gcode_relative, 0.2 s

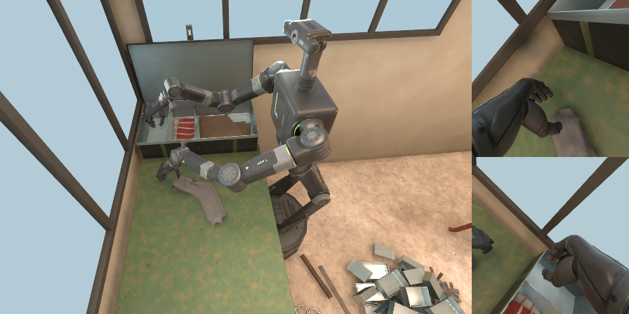R 630 -211 1064, 7 1 -100, 99 14 7, 17, tips 15 31 124, 21 63 125, 4 63 125, -13 63 122, -27 65 110. L 599 -28 864, -7 2 -100, -95 30 7, 59, tips 15 -10 124, 21 -83 125, 4 -83 125, -13 -84 121, -27 -86 109. Base. Camera 392 777 1933, -10 -63 -77, -99 16 0

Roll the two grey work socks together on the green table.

T1 G91 G1 X0.0 Y0.0 Z0.0 A0.0 B0.0 C0.0 S17.3
T2 G91 G1 X-0.1 Y1.9 Z-3.3 A0.0 B0.0 C0.0 S58.9
